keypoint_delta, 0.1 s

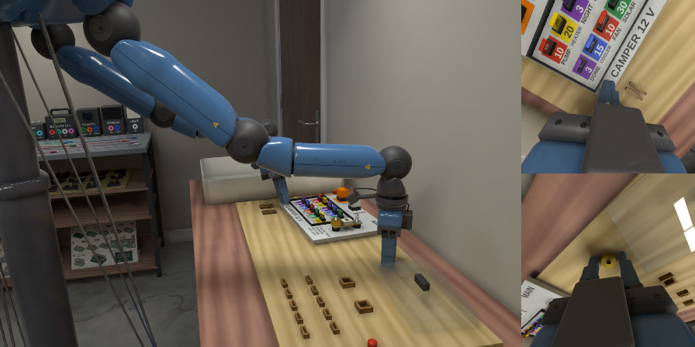R 276 467 872, 0 100 0, -35 0 -94, 39. L 56 453 1249, 22 93 -30, -82 1 -57, 0. Base. Camera 497, -1 28 96, 100 4 0

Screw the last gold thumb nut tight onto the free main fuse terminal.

R503502500499501500499501500 L500510499495501498503501503 B500500500
